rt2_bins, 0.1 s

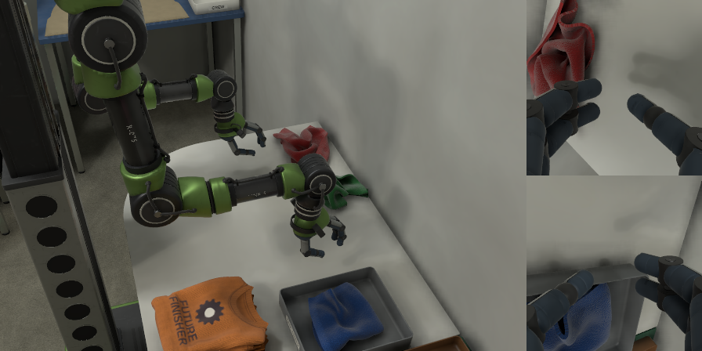R 501 -250 116, 48 3 -88, 86 21 47, 34, tips 0 -26 146, 12 25 147, -12 25 147. L 459 216 83, 64 -8 -76, -76 -21 -62, 22, tips 0 20 146, 12 -19 147, -12 -19 147. Base. Camera 61 -1103 1152, 23 72 -65, 95 -30 0

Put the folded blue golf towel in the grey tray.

0 126 113 124 130 136 121 181 128 128 128 128 128 128 128 128 128 128 128 128 128 128 128 211 128 128 128 128 128 128 128 128 128 128 128 128
